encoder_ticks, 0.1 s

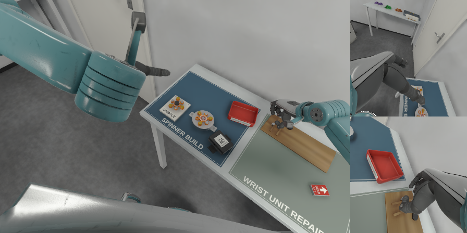R joints 32 40 -35 79 43 -49 6, 549 -314 45, 0 0 -100, 97 24 0, 16, tips 17 25 107, 17 69 108, 6 43 74. L joints 99 34 -98 144 -132 115 24, 420 143 336, 72 -36 -59, -23 -93 29, 96, tips 15 12 123, 21 -106 124, 4 -106 125. Torso joints 383. Base. Camera 114 12 626, 54 10 -83, 18 -98 0
2417,2498,1647,2946,2543,1490,2119,16,17,25,107,17,69,108,6,43,74,3178,2434,932,3686,549,3356,2323,96,15,12,123,21,-106,124,4,-106,125,383,0,0,2048

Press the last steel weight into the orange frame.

2415,2504,1650,2902,2577,1521,2072,16,18,25,107,17,68,108,6,44,73,3178,2434,932,3687,549,3357,2323,96,15,12,123,21,-106,124,4,-106,125,382,0,0,2048
